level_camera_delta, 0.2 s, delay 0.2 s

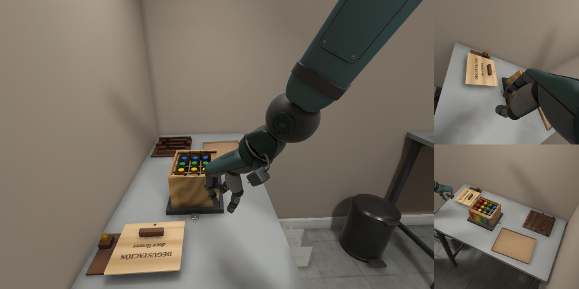R 10 299 348, 0 100 0, -80 0 60, 12, tips 15 27 125, 15 66 125, 7 44 74. Base. Camera 1254, 0 42 91, 100 1 0

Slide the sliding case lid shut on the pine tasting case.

R478510502496511510501t500500500i500501500m500500500
